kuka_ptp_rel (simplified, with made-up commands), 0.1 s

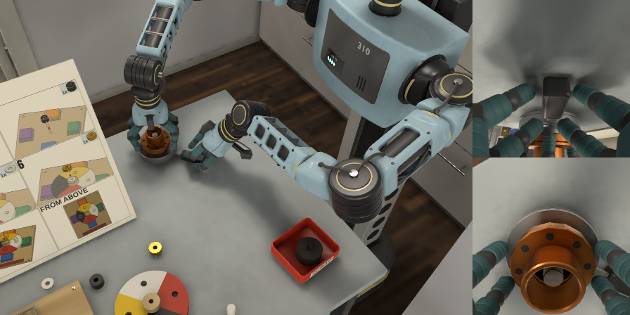R joints 100 38 -112 84 -80 75 67, 537 -200 44, 0 0 -100, -92 40 0, 75, tips 19 -45 131, 19 46 131, -19 47 131, -19 -44 131. L joints 79 15 -99 102 -133 55 144, 463 -120 26, 42 -45 -79, 74 68 1, 32, tips 18 27 131, 19 -21 130, -19 -15 131, -19 13 131. Torso joints 699. Camera 796 586 945, -35 -54 -77, -85 52 2

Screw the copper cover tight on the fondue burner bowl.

R: GRIP(95.9)
R: SET_thumb({thumb_x 0.0, thumb_y 1.7, thumb_z 0.2})
R: SET_index({index_x 0.0, index_y -2.6, index_z 0.2})
R: SET_middle({middle_x 0.0, middle_y -2.0, middle_z 0.0})
R: SET_ring({ring_x 0.0, ring_y 1.0, ring_z 0.2})
L: GRIP(53.4)
L: SET_thumb({thumb_x 0.0, thumb_y -3.5, thumb_z 0.5})
L: SET_index({index_x 0.0, index_y 1.3, index_z 0.4})
